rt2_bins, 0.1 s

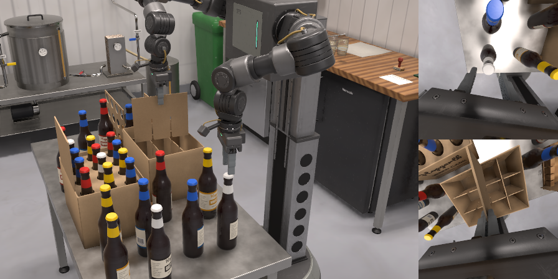R 459 -54 350, 0 0 -100, -11 -99 0, 2. L 407 408 298, 0 0 -100, -21 -98 0, 50. Base. Camera 980 1502 988, -38 -81 -44, -91 42 0

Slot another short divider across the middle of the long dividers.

0 128 128 126 128 128 137 254 128 128 128 128 128 128 139 128 128 128
